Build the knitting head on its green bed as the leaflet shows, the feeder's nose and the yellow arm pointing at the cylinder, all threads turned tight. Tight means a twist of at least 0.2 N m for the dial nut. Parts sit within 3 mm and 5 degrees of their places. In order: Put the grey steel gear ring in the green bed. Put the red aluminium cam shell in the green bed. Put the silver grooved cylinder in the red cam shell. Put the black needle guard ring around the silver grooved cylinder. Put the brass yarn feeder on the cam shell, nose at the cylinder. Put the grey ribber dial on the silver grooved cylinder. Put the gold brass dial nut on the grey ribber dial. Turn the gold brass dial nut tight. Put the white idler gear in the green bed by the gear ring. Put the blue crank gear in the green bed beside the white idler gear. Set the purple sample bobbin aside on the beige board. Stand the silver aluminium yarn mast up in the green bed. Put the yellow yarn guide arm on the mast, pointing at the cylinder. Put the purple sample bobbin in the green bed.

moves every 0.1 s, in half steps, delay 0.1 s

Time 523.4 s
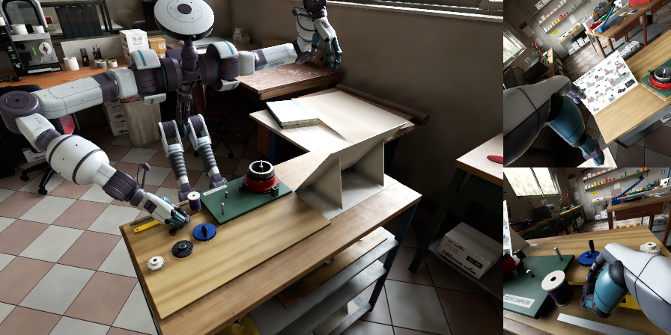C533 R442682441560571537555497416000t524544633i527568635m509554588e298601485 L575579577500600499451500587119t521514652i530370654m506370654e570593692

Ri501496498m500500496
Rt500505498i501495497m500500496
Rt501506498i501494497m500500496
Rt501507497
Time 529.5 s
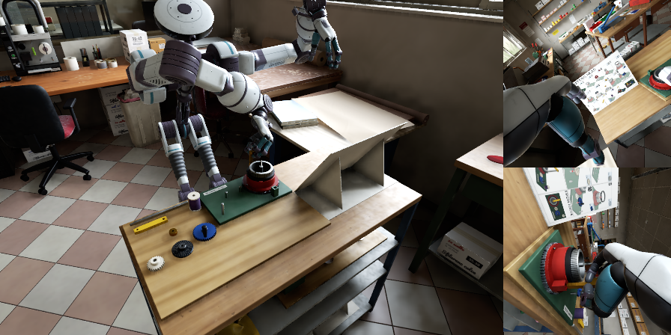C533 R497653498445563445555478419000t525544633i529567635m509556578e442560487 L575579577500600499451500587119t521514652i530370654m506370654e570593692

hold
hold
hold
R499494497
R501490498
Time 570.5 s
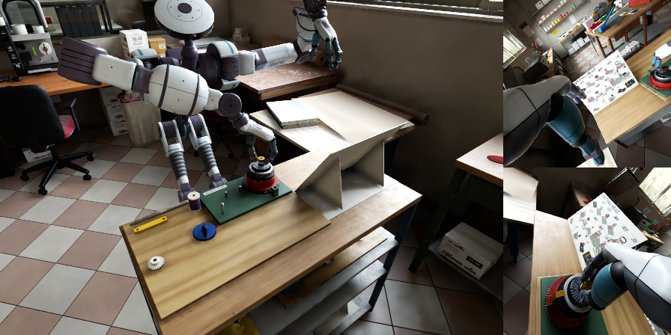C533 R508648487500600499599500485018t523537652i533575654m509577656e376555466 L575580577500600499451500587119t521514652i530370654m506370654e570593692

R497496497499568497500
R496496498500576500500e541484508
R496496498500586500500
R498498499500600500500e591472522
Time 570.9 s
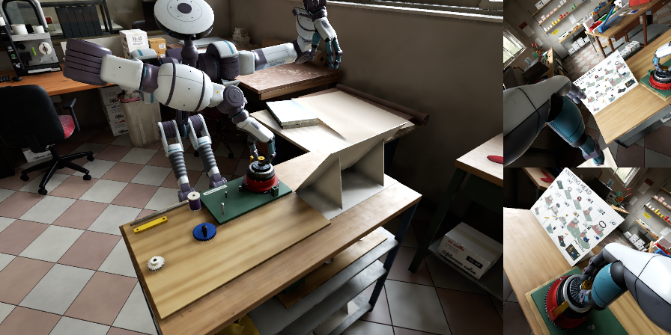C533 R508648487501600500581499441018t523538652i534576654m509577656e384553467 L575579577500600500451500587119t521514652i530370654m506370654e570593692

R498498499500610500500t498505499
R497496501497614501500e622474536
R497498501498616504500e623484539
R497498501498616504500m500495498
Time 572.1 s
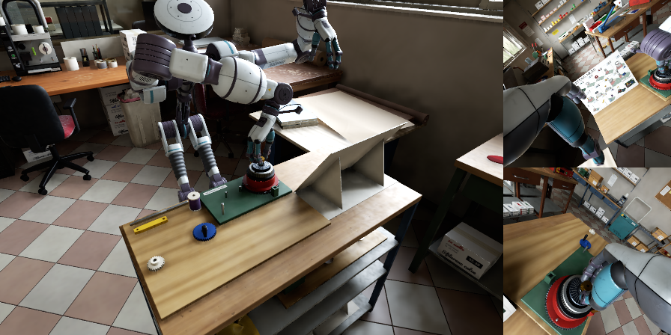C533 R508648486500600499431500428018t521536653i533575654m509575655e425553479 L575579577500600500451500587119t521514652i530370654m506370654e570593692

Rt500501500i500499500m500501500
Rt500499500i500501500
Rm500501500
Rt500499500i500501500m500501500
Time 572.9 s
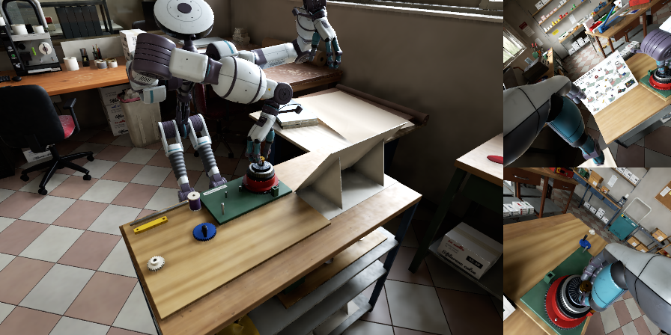C533 R508648487500600499431500428028t521531653i533580654m509580655e425553479 L575579577500600499451500587119t521514652i530370654m506370654e570593692

Ri500503500m500503500
Rt500502500m500504499
Rm500503499
R500500500500480500500
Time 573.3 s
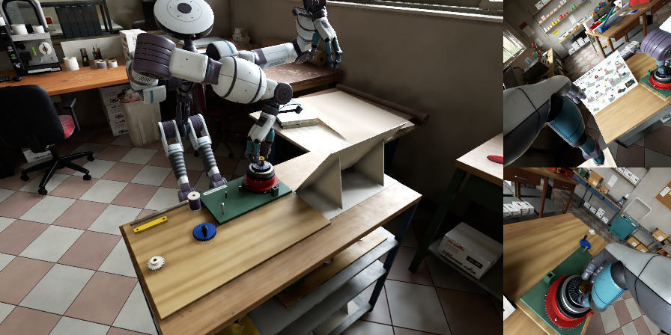C533 R508648487500600499431500428030t521532653i533582654m509583654e425553479 L575579577500600499451500587119t521514652i530370654m506370654e570593692

R500500500500438500500
R500500500500404500500e436476481
R497498501500388500500i501501500
R497498501498386499500e401482472
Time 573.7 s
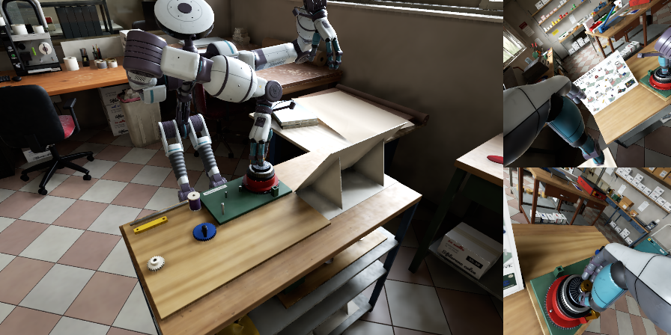C533 R508648487499600500481500402030t521533653i533583654m509584654e415550475 L575579577500600499451500587119t521514652i530370654m506370654e570593692

R498500499499386497500
R500500500501384498500e378512464
R500498500501384498500e375518466
R498498499501392498500t501500500
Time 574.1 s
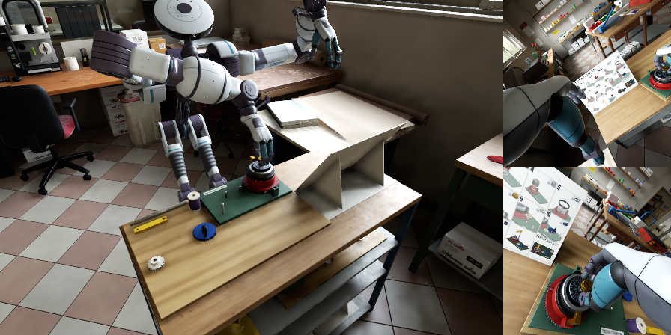C533 R508648487499600499558500418030t521533653i534583654m509584654e393550469 L575579577500600499451501587119t521514652i530370654m506370654e570593692

R498498499501406498500e407530477
R499498497501418498500e432508491
R501500498503426497500e453494501
R501500498503436497500
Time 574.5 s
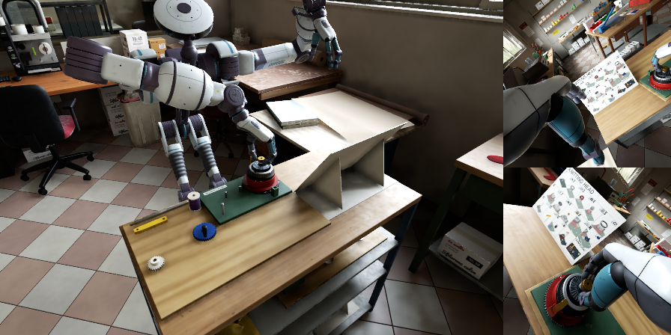C533 R507648487499600498594500466030t522533653i534583654m509584654e379552467 L575579577500600499451500587119t521514652i530370654m506370654e570593692

R501500498503442499500
R501498498501444498500
R501498498501444498500e480568476
R501500498503444499500e481610465
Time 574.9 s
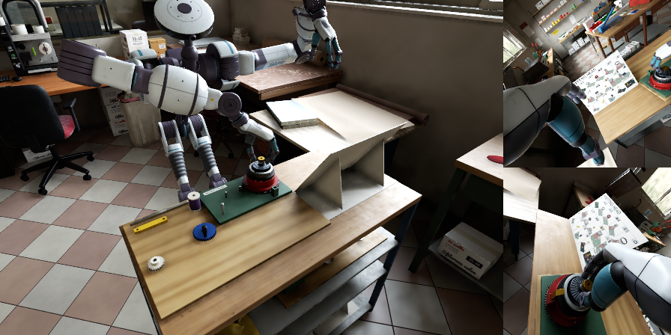C533 R508648487500600498600500506030t522533653i534583654m509584654e374558465 L575579577500600499451501587119t521514652i530370654m506370654e570593692

R499502497502442501500e488634464
R499502497502440501500
R501502498502434501500
R503500499502426501500
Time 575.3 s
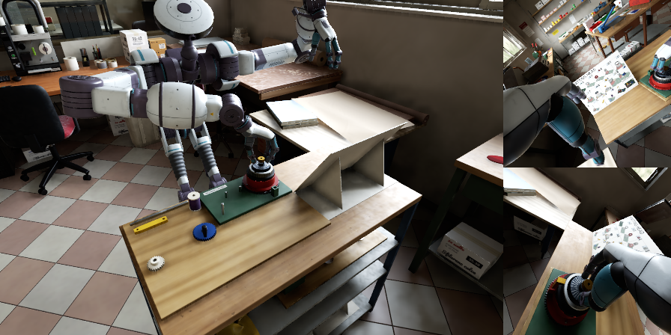C533 R507648486501600498588500547030t522533653i534583654m509584654e374581459 L575579576500600500451500587119t521514652i530370654m506370654e570593692

R502502501501418503500
R502502501501406503500e581550500
R502502501500394504500
R504500502500388504500e617528514
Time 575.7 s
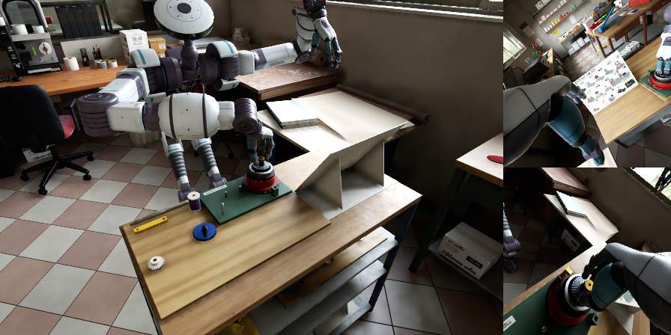C533 R507648486502600499542500591030t522533653i534583654m509584654e388592459 L575579577500600500451500587119t521514652i530370654m506370654e570593692

R504500502500386504500e624510522
R504500502498384504500e625484529
R503498503497388505500
R501500503497422505500e579488525
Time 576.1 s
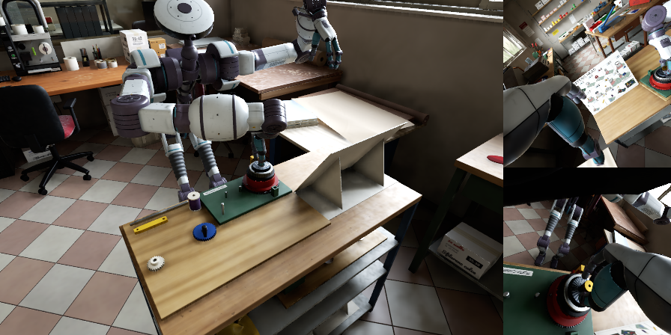C533 R507648486502600500464501593030t522533653i534583654m509584654e411593463 L575579577500600500451500587119t521514652i530370654m506370654e570593692

R501498503498464504500
hold
Rm500499500
Rt500504500i500497500m500496500
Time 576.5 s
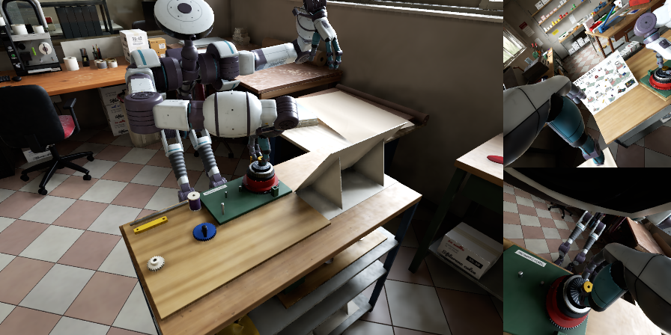C533 R507648487501600500450501586030t522533653i534583654m509584654e415592465 L575579577500600500451500587119t521514652i530370654m506370654e570593692

Ri500496500m500496500
Rt499500500m500495500
Rt499498500i500496500m500495500
R500500500i500496500m500495500
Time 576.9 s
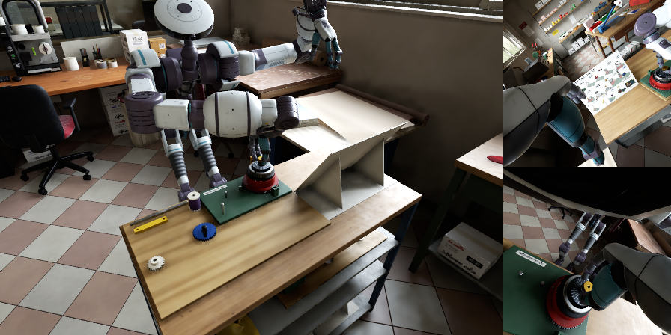C533 R508648487501600500450501587024t521533653i534579654m509578654e415592465 L575579577500600499451500587119t521514652i530370654m506370654e570593692

Rt500499500i500496500m500495500
Ri500496500m499500500
Ri500496500m500501500
Ri500496500
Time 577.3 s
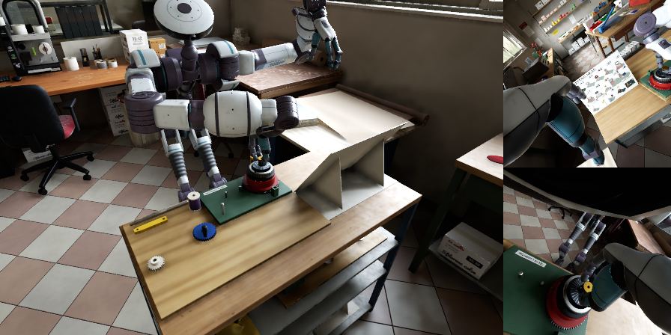C533 R508648487501600500450501587022t521532653i534574654m509576655e415592465 L575579577500600499451500587119t521514652i530370654m506370654e570593692

Ri500496500
Rt500503500i499500500m500498500
Rt501507499i499499499m500497499
Rt501509498i499498498m500495498
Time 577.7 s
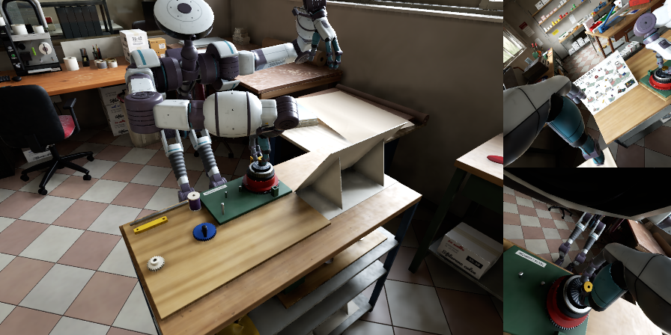C533 R508648487501600500450501587019t522535653i534573654m509576655e415592465 L575579577500600499451500587119t521514652i530370654m506370654e570593692

R500500500500502500500t500506499i499498499m500497498
R500500500500536500500t500506499i499497500m499496499e474500490
R500500500500580500500e429500478
R498500499501608498500t500507499i499495499
R499500497502614496500t500507498m500495498e383498472
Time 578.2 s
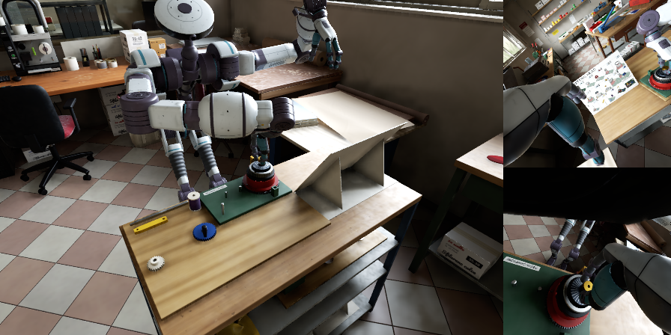C533 R508648487500600498483502599018t521536653i533573655m509575655e404592462 L575579577500600499451500587119t521514652i530370654m506370654e570593692

R499500497502614496500t501508498i499495498e382482479
R499500497502614496500
R499500497503606495500i499494498e393462493
R497500497503594495500
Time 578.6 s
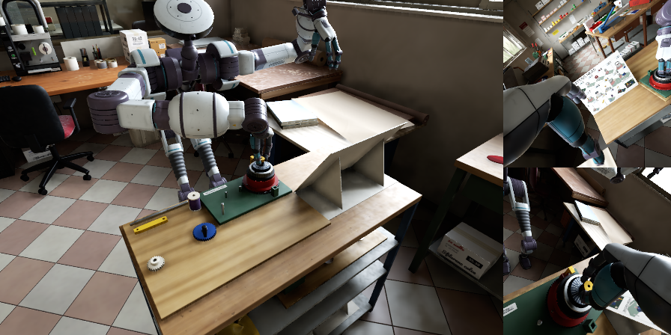C533 R508648487498600498559502581017t521536653i533573655m509576655e383586459 L575579577500600499451501587119t521514652i530370654m506370654e570593692

R497498497501584494500e435432507
R497498497501574494500
R497498497500564496500e471424515
R497498497501560498500
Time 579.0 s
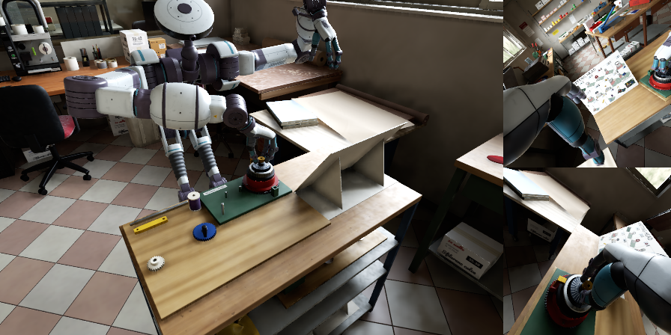C533 R508648487500600499593500537017t521537653i534573655m509576655e374572461 L575579577500600499451500587119t521514652i530370654m506370654e570593692

R497498497501558498500
R496498498499558497500
R496498498498558499500e499478506
R496500498498558499500e502528492
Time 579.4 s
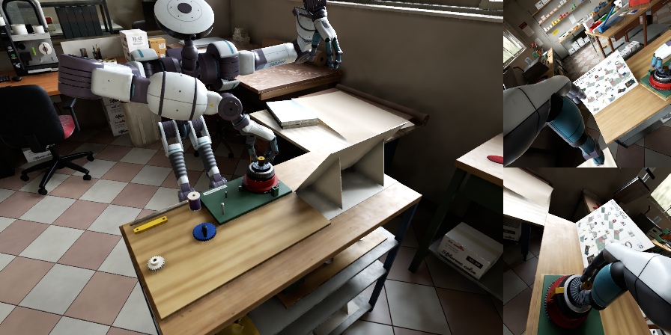C533 R508648487500600500600500497017t521537653i534574655m509577655e374561464 L575580577500600499451500587119t521514652i530370654m506370654e570593692

R495500496498562499500e504562482
R495498497498574499500e522574481
R496498498500586500500
R496500498500596500500t500505499i499493498m500493497
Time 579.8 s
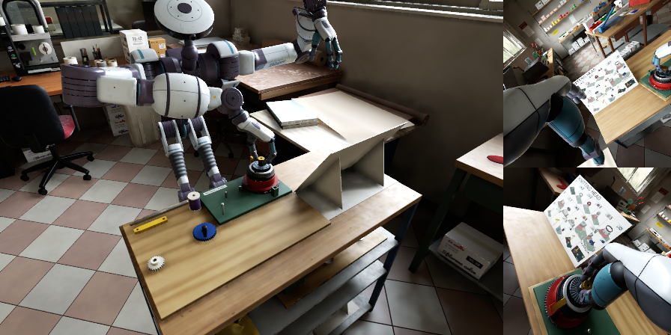C533 R508648487500600500587500451017t522538652i534575655m509577655e378573460 L575579577500600500451500587119t521514652i530370654m506370654e570593692

R496498498498604499500t499505499e598488512
R496498500497610501500e614480520
R497500501497612501500i498492498e623470528
R497500501498614504500e625468535
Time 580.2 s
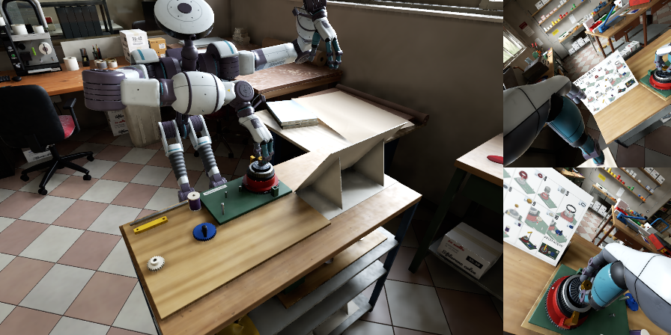C533 R508648487502600501533500405017t523537653i535574655m509576655e398571463 L575580577500600500451500587119t521514652i530370654m506370654e570593692

R497498503498616504500e623436552
R497500503500616504500e614434559
R497498503500614504500e602442560
R496498505500586504500e570466543
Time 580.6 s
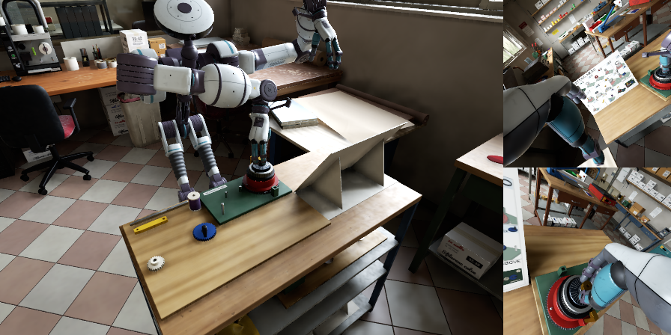C533 R508648486502600500454501411017t522536653i535573655m509575654e420560473 L575580577500600500451500587119t521514652i530370654m506370654e570593692

R496498505498544504500
hold
hold
Rm500497499
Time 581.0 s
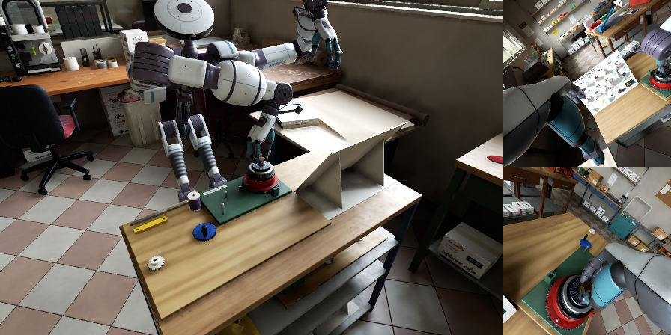C533 R508648486501600499430500428017t522536653i534573655m509574654e424558476 L575580576500600500451500587119t521514652i530370654m506370654e570593692

R500498504t500504499i499497499m500499500
Rt499500500i500501500m500501500
Rt500499500
R498500504500492500500t500499500
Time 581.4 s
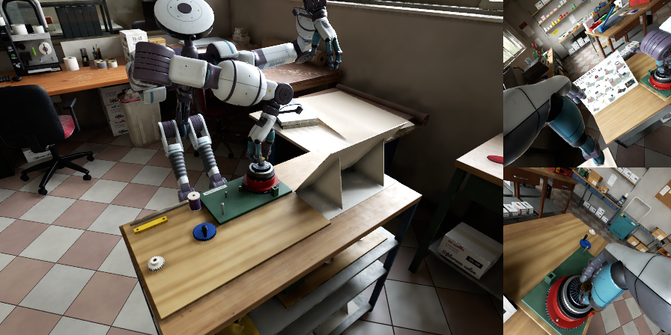C533 R508648486501600499430500428020t522535653i535574655m509576655e425558476 L575579577500600500451500587119t521514652i530370654m506370654e570593692

R499500502500454500500t500499500i500500499m500501500
R499500502499414502500t500498500i500501500m500502500e447474486
R499498502497392501500t500495500i499505500m500506500
R499498502497386501500i499509499m500508499e407480473
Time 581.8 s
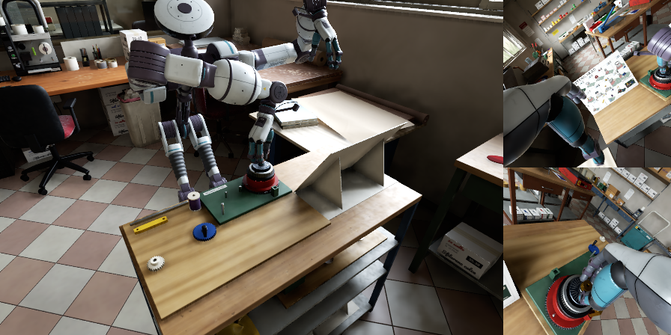C533 R508648487500600499463499407023t522533653i535576655m509578655e416554474 L575580577500600499451500587119t521514652i530370654m506370654e570593692

R498498499498384499500t500498500i499508499m500505500e390494467
R498498499500384500500t500501500i500504499e379502466
R496500498500384500500t500503500i499500500e373516466
R498500499501388498500i500499500e377524470
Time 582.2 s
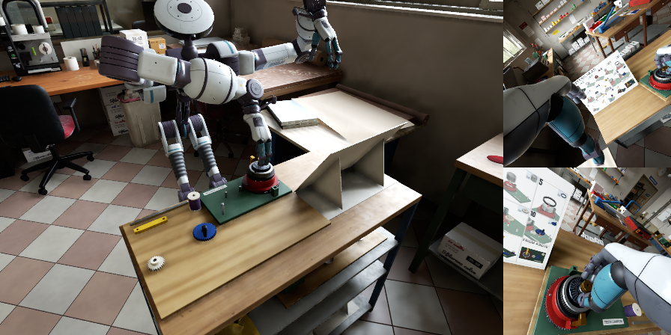C533 R508648487499600498542499409033t522531653i534584654m509584654e394554468 L575579577500600499451501587119t521514652i530370654m506370654e570593692

R498498499500400496500
R498500499501412498500e418518486
R498500499501420498500e445498499
R501500498501430498500
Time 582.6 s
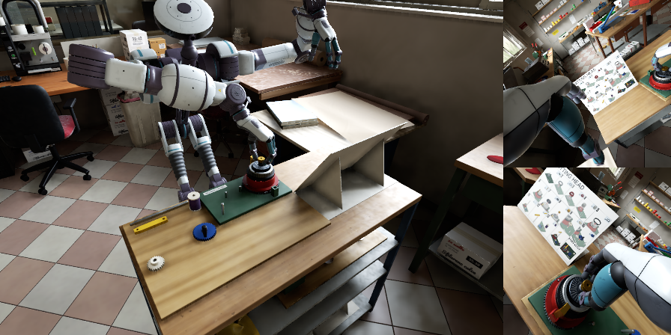C533 R508648487500600497590499456030t522533653i534584654m509584654e379556466 L575579577500600499451501587119t521514652i530370654m506370654e570593692

R499500497501438498500
R499502497503444499500e480514495
R499500497503444499500
R501498498501444498500e482574476
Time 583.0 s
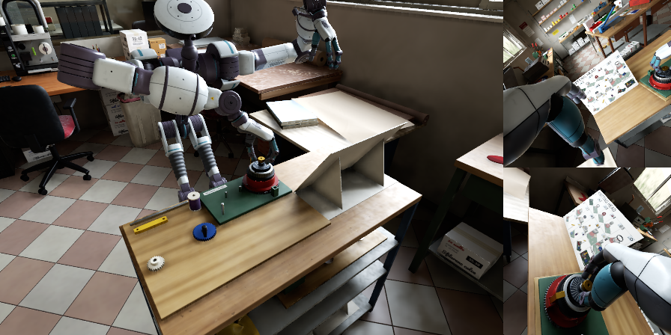C533 R508648487501600498600499498030t522533653i534584654m509584654e374558465 L575579577500600499451500587119t521514652i530370654m506370654e570593692

R501500498500442500500e486614467
R499504497502442501500
R500504496502440501500
R501500498501432503500
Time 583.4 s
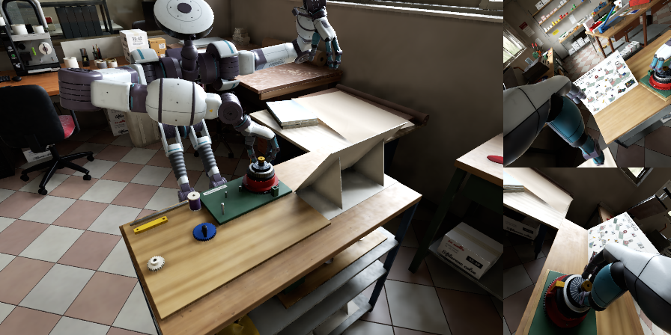C533 R508648487502600498593498538030t522533653i534584654m509584654e373578460 L575579577500600499451500587119t521514652i530370654m506370654e570593692

R502500501499422502500e548568491
R502502501499414502500
R500502500500402504500e591546503
R500502500500390504500
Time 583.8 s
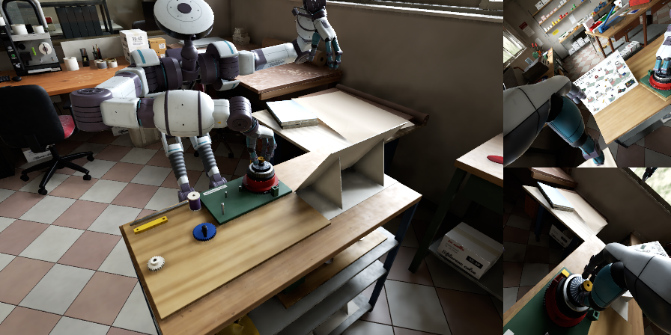C533 R508648487503600498559499581030t522533653i534584654m509584654e385590459 L575579577500600499451500587119t521514652i530370654m506370654e570593692

R504500502498386504500e624520518
R504504502498384504500e627498526
R503500503497384505500e624476533
R501498503497402505500
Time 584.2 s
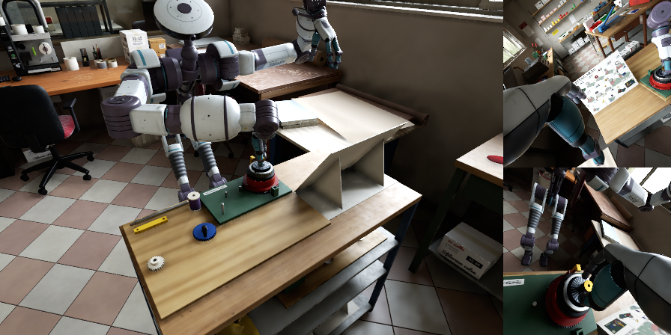C533 R508648486504600500483500598030t522533653i534584654m509584654e408592463 L575579577500600500451500587119t521514652i530370654m506370654e570593692

R501498503497444505500
R498500499498480504500
hold
Rt500503500i500498500m500497500
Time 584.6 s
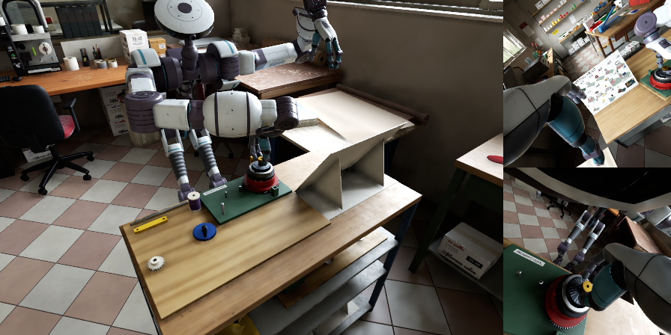C533 R508648487502600501450500586030t522533653i534584654m509584654e415591465 L575579577500600499451500587119t521514652i530370654m506370654e570592692

Rt500505500i500496500m500495500
R502500501i500496500m500495500
Rt499499500i500496500m500495500
Ri500496500m500495500
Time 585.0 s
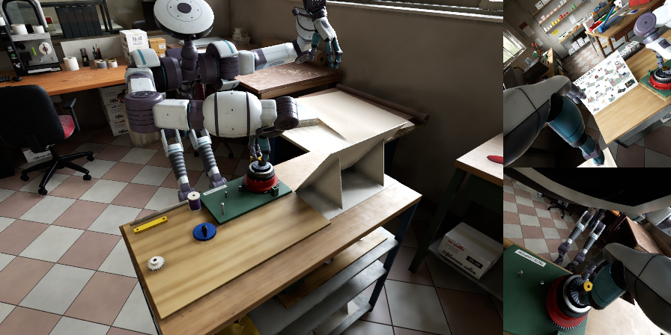C533 R508648487502600501450500586024t522535654i534580654m509579654e415591465 L575579577500600499451500587119t521514652i530370654m506370654e570592692

Ri500496500m500495500
Ri500495500m499500500
Ri500495500
Ri500495500m500501499
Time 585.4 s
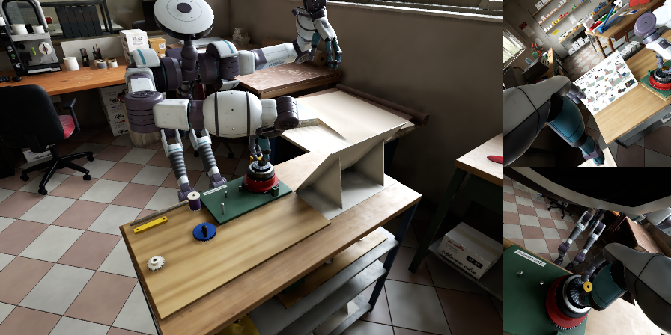C533 R508648487502600501450500586022t521533654i534574655m509576655e415591465 L575579577500600499451500587119t521514652i530370654m506370654e570592692

Rt500502500i499500500m500499500
Rt500506499i499499499m500497499
hold
R500500500500516500500t501506499i500497499e485498495
R500500500500558500500t501506499m500497499e450496484
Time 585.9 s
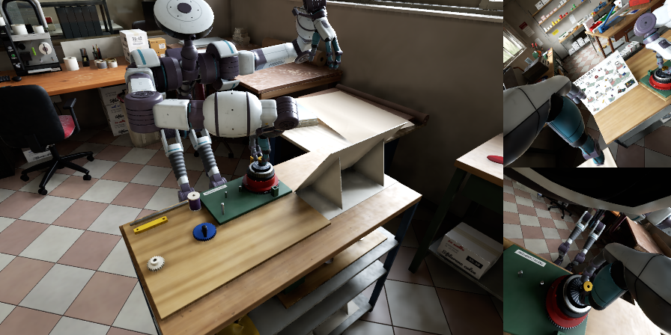C533 R508648487502600501450500587020t521535653i534574654m509576654e414591465 L575579577500600499451500587119t521514652i530370654m506370654e570593692

R500500500501596498500t501507498
R498500499502612496500i499497499m500497499e390496471
R498500499502614496500t500507498i499496498m500496498
R499498497502614496500t501508498e380476482
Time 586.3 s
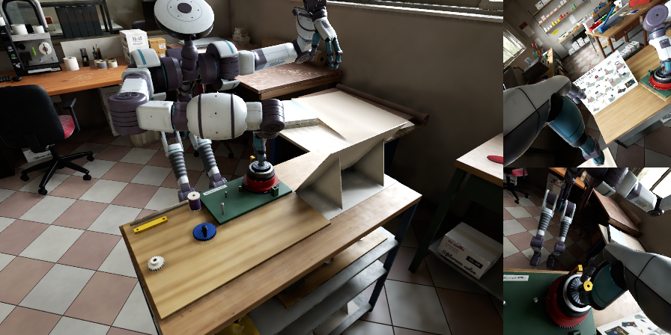C533 R508648487501600498513501599018t521536653i534573654m509576655e396589460 L575579577500600499451500587119t521514652i530370654m506370654e569593692

R499500497503610495500i499495499m500494498e388462490
R499498497503598493500
R499496497503588493500e425440505
R499498497503578495500
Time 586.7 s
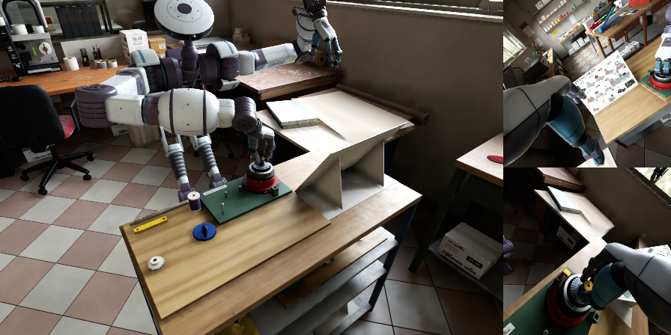C533 R508648487501600498576500565017t521537653i534573655m509576655e378580459 L575579577500600499451501587119t521514652i530370654m506370654e570593692

R498498499502566496500
R498498499500560496500e484422519
R499498497499558497500
R498498499499556497500e505414527
